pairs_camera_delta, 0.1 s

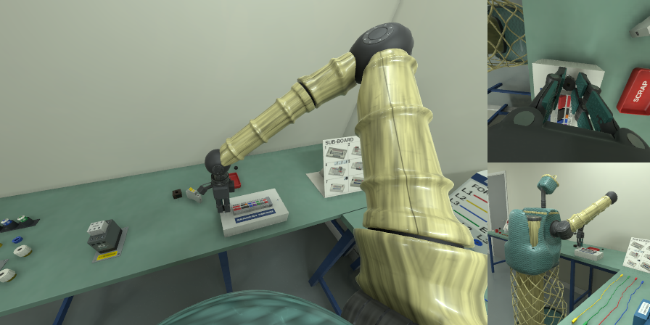R -83 181 679, 1 79 61, -10 -61 79, 21. Base. Camera 676, 0 -78 -62

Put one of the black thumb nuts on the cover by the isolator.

position x=+0 y=+4 z=+3 rotation rx=-4.3 ry=+0.8 rz=-1.0 grip=-8 | base forward=+0 left=+0 turn_left=+0.0
